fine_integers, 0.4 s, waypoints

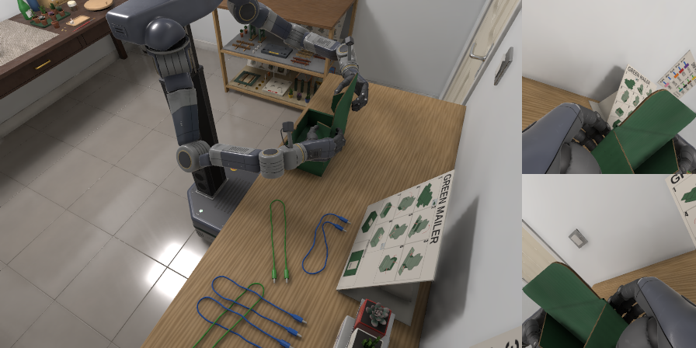R 570 -119 186, -14 97 -21, 99 14 1, 51, tips 15 9 124, 21 75 125, 4 76 125, -12 76 122, -27 79 109. L 572 51 186, -14 -96 -22, -99 15 -1, 54, tips 14 -7 124, 21 -76 125, 4 -76 125, -12 -77 122, -27 -81 110. Base. Camera 756 -826 848, -34 54 -77, 88 48 -5
57046,-11879,18591,-12394,-14505,-10150,5134,1479,943,12419,2123,7539,12527,396,7616,12517,-1225,7641,12184,-2702,7860,10929,57180,5103,18604,12394,-14597,10065,5416,1449,-693,12388,2081,-7594,12548,374,-7623,12499,-1203,-7676,12195,-2699,-8107,10956,0,0,0

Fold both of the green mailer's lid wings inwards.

56789,-11450,18687,-12655,-14295,-10494,4365,1589,964,12431,2122,6737,12527,398,6815,12518,-1224,6841,12184,-2798,7226,10929,56847,4667,18690,12646,-14320,10369,4721,1473,-707,12391,2080,-6791,12547,376,-6923,12500,-1202,-6756,12195,-2716,-7639,10955,-2,2,2
